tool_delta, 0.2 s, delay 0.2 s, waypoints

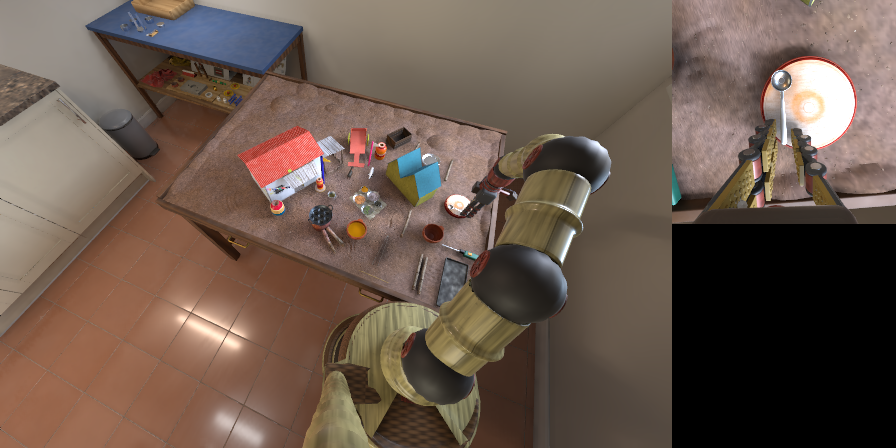R 560 890 529, 0 100 0, 43 0 90, 18. Base. Head 4 62. Camera 934, 0 89 46, 100 0 0

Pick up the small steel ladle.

R500500505500500502500 E500499
